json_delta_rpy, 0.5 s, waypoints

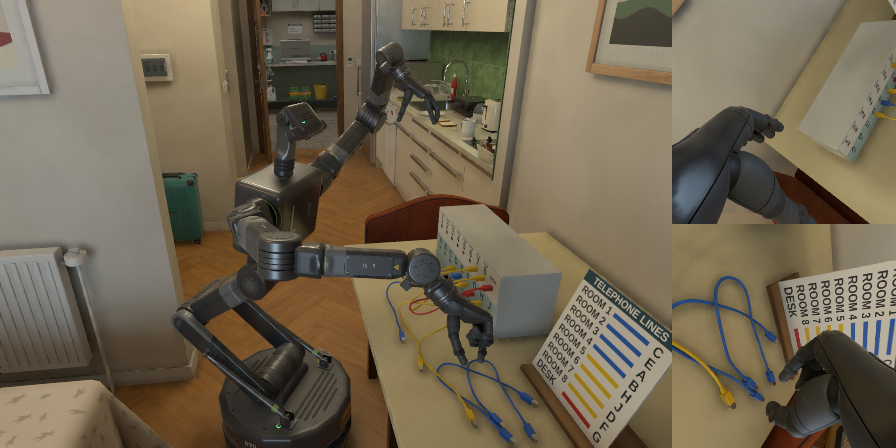R 711 -381 911, 29 -52 -80, 72 67 -17, 14, tips 15 27 124, 15 67 125, 6 43 74, -10 40 66, -21 39 60. L 400 299 1266, 0 0 -100, -100 0 0, 96, tips 15 12 123, 21 -106 124, 4 -106 125, -13 -107 122, -28 -104 102. Base. Camera 764 -1186 1557, -37 84 -40, 92 40 -2

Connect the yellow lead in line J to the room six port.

{"right": {"position": {"x": 15.4, "y": -45.8, "z": -38.6}, "rotation": {"roll": 13.9, "pitch": -0.3, "yaw": -18.4}, "thumb": {"thumb_x": 0.6, "thumb_y": 0.0, "thumb_z": 0.2}, "index": {"index_x": -0.2, "index_y": -0.5, "index_z": -0.1}, "middle": {"middle_x": -0.1, "middle_y": 0.2, "middle_z": 0.3}, "ring": {"ring_x": -0.1, "ring_y": 0.0, "ring_z": -0.5}, "little": {"little_x": -0.5, "little_y": 0.0, "little_z": 0.1}}, "left": {"position": {"x": -0.7, "y": -0.4, "z": 0.1}}, "base": {"forward": -0.1, "left": 0.1, "turn_left": 0.0}}
